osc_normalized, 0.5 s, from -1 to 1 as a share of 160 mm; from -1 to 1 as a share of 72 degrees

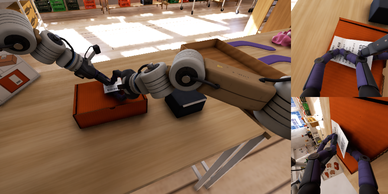R 488 188 113, 46 69 -55, -52 -29 -80, 18, tips 0 -16 146, 0 19 147. L 539 228 95, 46 -43 -78, -69 -73 0, 0, tips 0 7 145, 0 -5 146. Base. Head 9 44. Camera 109 14 448, 71 11 -69, 15 -99 0

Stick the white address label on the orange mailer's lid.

[-0.003, -0.004, 0.001, 0.000, 0.000, 0.000, 0.64, 0.000, 0.000, 0.000, 0.000, 0.000, 0.000, 0.000, 0.000, 0.000, 0.000, 0.000, 0.000, 1.00, 0.000, 0.000, 0.000, 0.000, 0.000, 0.000, 0.000, 0.000, 0.000, 0.000, 0.000]
